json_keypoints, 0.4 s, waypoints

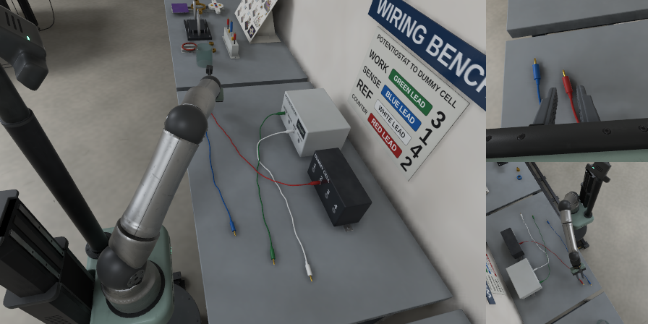R 346 659 51, 4 67 -74, 100 -6 0, 27. Base. Camera 222 -343 796, 19 64 -74, 97 -22 7
{"arm": {"points": [340.6, 578.4, 140.5, 322.5, 660.0, 51.2, 369.5, 657.1, 51.4]}, "base": [0.0, 0.0, 0.000]}

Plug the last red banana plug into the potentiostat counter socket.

{"arm": {"points": [343.2, 600.5, 105.1, 325.2, 682.2, 16.0, 372.1, 679.2, 16.1]}, "base": [0.0, -0.1, 0.000]}
